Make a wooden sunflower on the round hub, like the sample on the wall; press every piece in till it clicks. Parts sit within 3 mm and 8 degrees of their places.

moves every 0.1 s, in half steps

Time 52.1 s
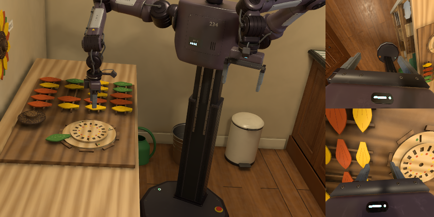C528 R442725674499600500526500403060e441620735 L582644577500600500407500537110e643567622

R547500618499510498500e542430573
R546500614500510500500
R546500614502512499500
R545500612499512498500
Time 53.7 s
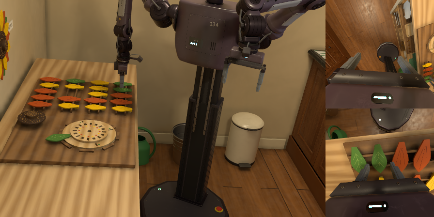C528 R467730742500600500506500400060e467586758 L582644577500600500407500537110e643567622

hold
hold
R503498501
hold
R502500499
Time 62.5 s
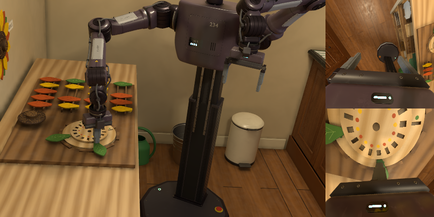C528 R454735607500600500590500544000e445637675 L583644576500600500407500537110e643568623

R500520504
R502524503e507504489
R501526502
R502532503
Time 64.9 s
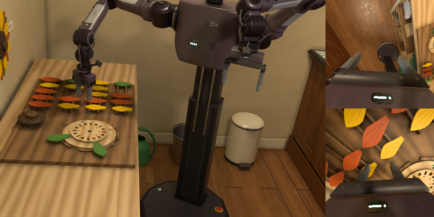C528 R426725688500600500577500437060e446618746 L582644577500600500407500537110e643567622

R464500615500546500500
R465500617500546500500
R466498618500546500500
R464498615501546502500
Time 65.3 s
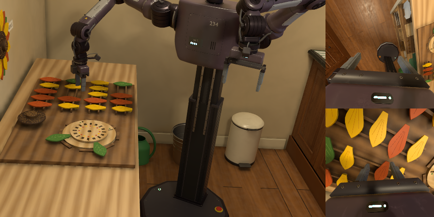C528 R417725714500600499550499413060e456613759 L582644577500600500407500537110e643567622

R462500616501548502500
R464500615500546500500
R467500608500542500500e519504517
R470500600500536500500
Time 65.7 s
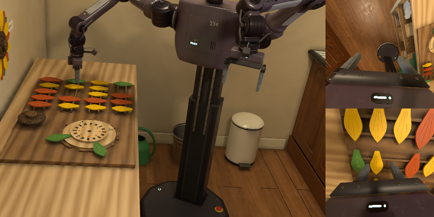C528 R408726738500600500518500402060e462611764 L582644577500600500407500537110e643567622

R473500589500526500500
R477500577501518502500
R482506561501510502500
R487512546
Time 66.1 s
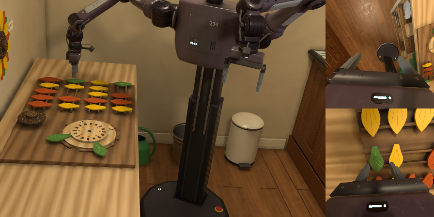C528 R403727753500600500506500400060e463612765 L582644577500600500407500537110e643567622

R493516525
R500516512
R502510503
hold
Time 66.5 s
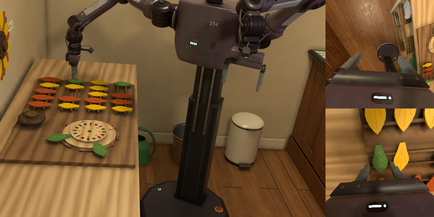C528 R402730756500600500507500400060e461614764 L582644577500600500407500537110e643567622

hold
hold
R503516501
R502532499
R501534497
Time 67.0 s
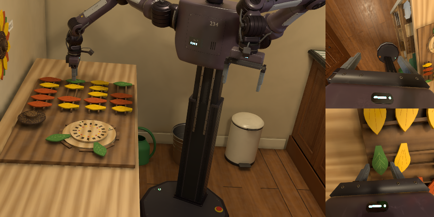C528 R402733756500600500507500400060e460615763 L583644577500600500407500537110e643567622

R502528499
R503518501
R504508502
hold
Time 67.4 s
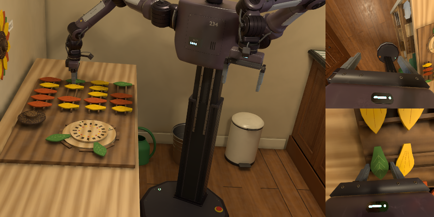C528 R402738755500600500507500400060e458617761 L582644577500600500407500537110e643567622

hold
R503498501500500500482
hold
hold
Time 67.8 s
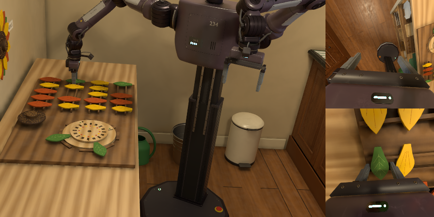C528 R402738755500600500507500400060e458618761 L582644577500600500407500537110e643567622

hold
hold
hold
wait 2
R503474501
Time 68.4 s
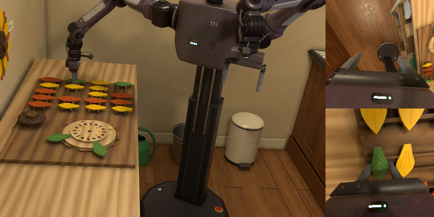C528 R402738755500600500507500400053e458618761 L582644577500600500407500537110e643567622

R506448494500498500500
R523438471500486500500
R539444443500470500500
R551464425500448500500e520474511
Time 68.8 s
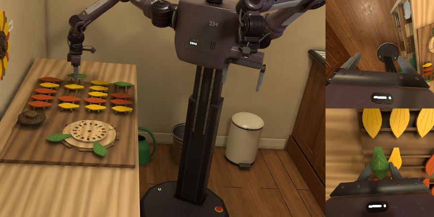C528 R406727749500600500518500402053e463610765 L582644577500600500407500537110e643567622

R555486415500428500500
R556498413500418500500
R557500415499416498500
R555498415499418498500
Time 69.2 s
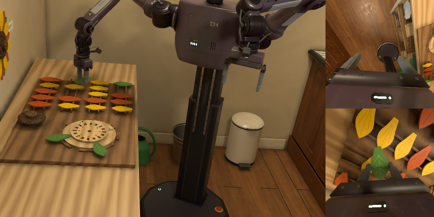C528 R418725730500600500570500429053e463606764 L582644576500600500407500537110e643567622

R555496415500418500500e482498485
R558496416500418500500e478504482
R558498416499418498500e473506476
R556498417499416498500e468510472
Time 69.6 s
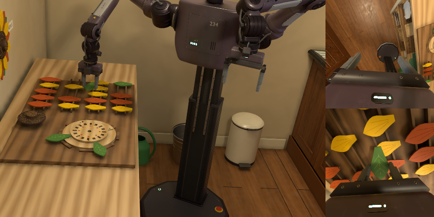C528 R431725711500600500599500485053e459606760 L583644577500600500407500537110e643567622

R555498415498416501500e465516467
R555498415498418501500e462522462
R556498417500418500500e459530457
R556496417500418500500
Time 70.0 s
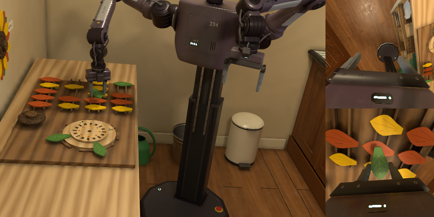C528 R443725693500600500588500547053e451610752 L582644577500600500407500537110e643567622

R556498417500418500500
R556498417500416500500
R556498417500416500500
R557498415498418501500
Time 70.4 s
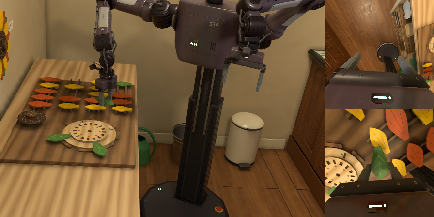C528 R455725674501600500542500591053e442620738 L582644577500600500407500537110e643567622

R557498415498418501500
R556496417500418500500
R555498418501420502500
R550508426501434502500e490540402
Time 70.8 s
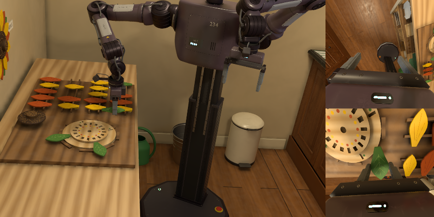C528 R468725655500600500480500598053e437632718 L582644577500600500407500537110e643567622

R544518436498452501500
R529532458498472501500
R516542479500486500500
R508540493
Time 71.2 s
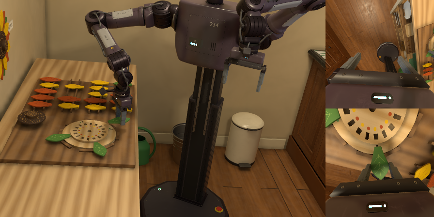C528 R474731645500600500456499590053e438638704 L583644576500600500407500537110e643567622

R503530501
R501516502
R501504502
hold
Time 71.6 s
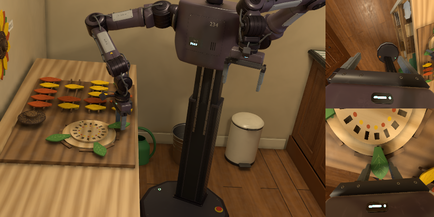C528 R475736645500600500456500590053e438640703 L583644577500600500407500537110e643567622

hold
R501502502
R501506502500498500500
R504510502
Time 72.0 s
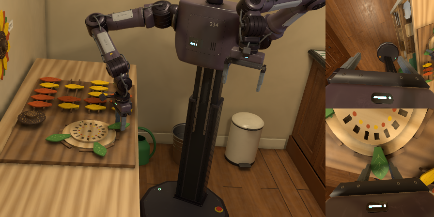C528 R475737645500600500455500590053e438640703 L583644577500600500407500537110e643567622

R503510501
R501510502
R498510501
hold
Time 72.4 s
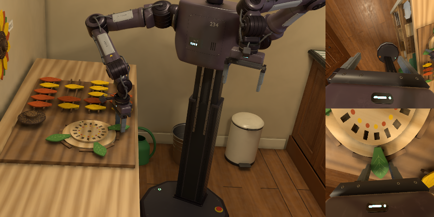C528 R475739645500600500455500589053e439641703 L583644577500600500407500537110e643567622

R501502502
hold
hold
R504490502504500491500
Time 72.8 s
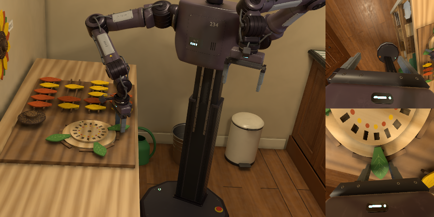C528 R475739645501600501455500589053e439641703 L583644577500600500407500537110e643567622

R504480502509500483500
R504484502506500487500
hold
hold
hold
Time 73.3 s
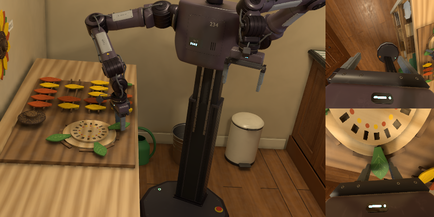C528 R475737645509600505455500590053e438640703 L583644577500600500407500537110e643567622

hold
R501502502499500505500
R501504502497500511500
R501506502498500508500
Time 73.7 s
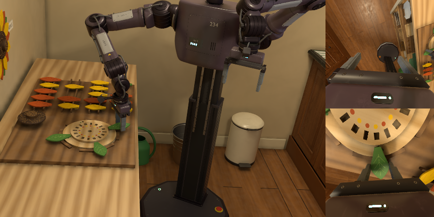C528 R475738645504600503455499589053e438641703 L583644576500600500407500537110e643567622

R501506502
R501508502
R501510502
hold
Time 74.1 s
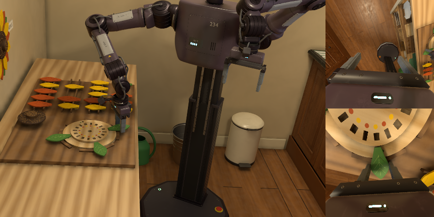C528 R475739645504600503455499590053e439641702 L583644577500600500407500537110e643567622

R501500502
hold
hold
R501500502500500500510
R501500502500500500509
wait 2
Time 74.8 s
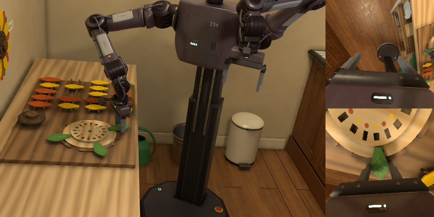C528 R475739645504600503455499590054e439641702 L583644576500600500407500537110e643567622

hold
hold
R500490500
R500472500
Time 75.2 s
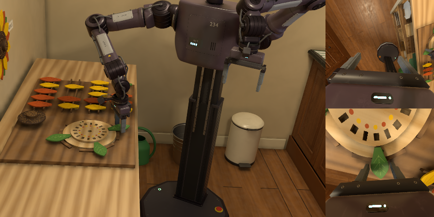C528 R475738645504600503455499590062e439641702 L583644576500600500407500537110e643567622

R494464497499500503460
R483472494499500503460
R475484489497500502460
R471494486497500502467
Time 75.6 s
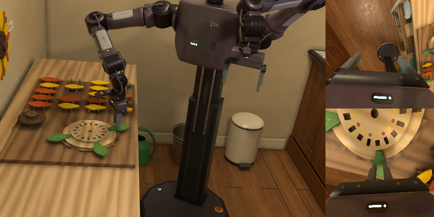C528 R470733643502600501455500590012e438639704 L583644577500600500407500537110e643567622

R472500488498500504500
R478504490498500504500
R484508493
R491512496
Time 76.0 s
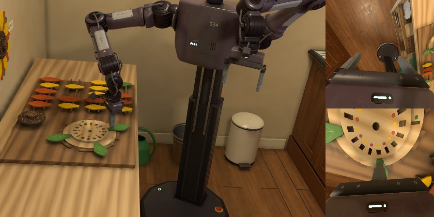C528 R465735640500600500455500590000e438639704 L583644576500600500407500537110e643567622

R497514499
R500518500
R501524502
R501528502
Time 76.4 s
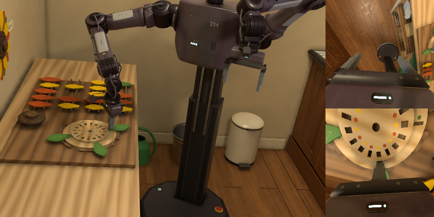C528 R465737640500600500455500590000e438640703 L583644577500600500407500537110e643567622

R502532503
R502532503
hold
hold
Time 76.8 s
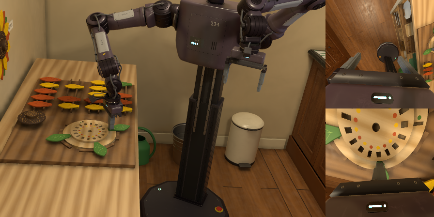C528 R465737640500600500455500589000e438640702 L583644577500600500407500537110e642567622

hold
R502496503500500500540
R501460511500502500540
R498430540498506501540
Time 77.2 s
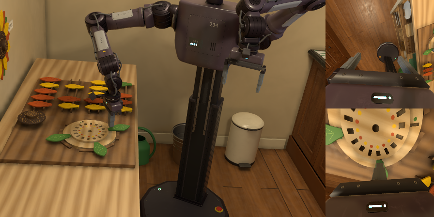C528 R465732641500600500456500590002e438639704 L582645575500600500407500537110e643568622

R500428581498508501540
R499454611500510500540
R496484627500512500537
R494498627500514500500
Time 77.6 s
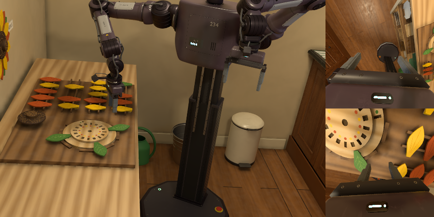C528 R463724666499600500464500593059e438628726 L583644577500600500407500537110e643567623

R492502624502512499500
R494502623501512497500e548430601
R495500625499512498500e564426600
R498500626498512501500e572424586
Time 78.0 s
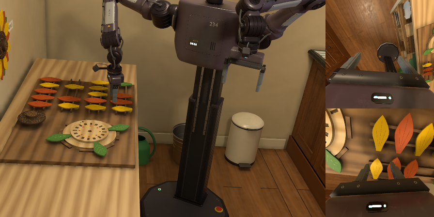C528 R461725693500600500473500596061e449611749 L582644576500600500407500537110e643567622

R499500627500512500500e576424569
R503500627500514500500e579428554
R508500624500514500500e578434543
R512500622500512500500e575442531
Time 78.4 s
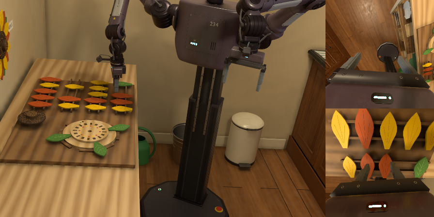C528 R461725721500600500483500599061e466595762 L583644577500600500407500537110e643567622

R515500623500512500500
R517500619500512500500e538446494
R517500610500510500500e504448470
R514502598500508500500e481464463
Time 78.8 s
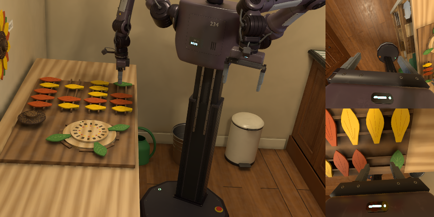C528 R464725746500600500491500600061e475583762 L583644577500600500407500537110e643567622

R511502584500506500500e474482466
R509506568e469496474
R509514552500502500500e467510482
R506518531e468520488
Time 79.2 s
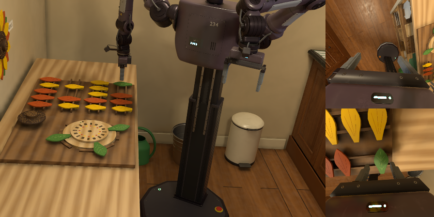C528 R465727760500600500493500600061e469582756 L582644577500600500407500537110e643567622

R504518511e474520492
R502512503e484514496
hold
hold
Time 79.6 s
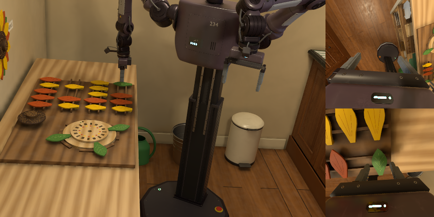C528 R465730760500600500493500600061e465585755 L582644577500600500407500537110e643567622

hold
R504516500
R504534500
R502536499
